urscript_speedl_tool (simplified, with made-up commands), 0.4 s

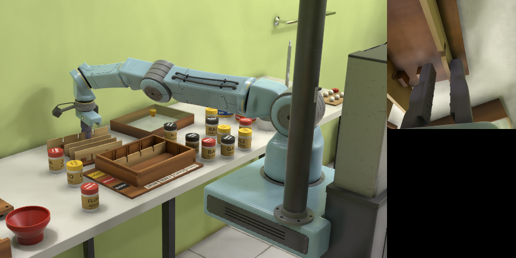R -356 649 1688, -7 100 7, -62 -10 78, 18. Base. Camera 1453, 1 35 94, 100 -1 0

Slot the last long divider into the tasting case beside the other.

speedl(in_tool([0.000, 0.000, 0.002, 0.00, 0.00, 0.00]), a=5)
rq_move(253)
set_base([0.000, 0.000, 0.000])
